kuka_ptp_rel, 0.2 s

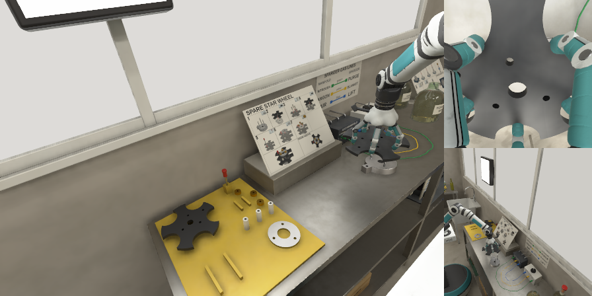R joints 47 33 91 1 49 91, 483 -445 998, 10 -8 -99, -75 -66 -2, 123, tips 0 -72 147, 67 -23 147, 42 55 147, -40 55 147, -67 -23 147. Torso joints 701. Base. Camera 105 424 1489, 78 -39 -48, -52 -84 -16

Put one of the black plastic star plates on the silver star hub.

PTP_REL {A1 2.63, A2 7.62, A3 -12.64, A4 -0.49, A5 8.75, A6 -0.60}
GRIP(108.7)
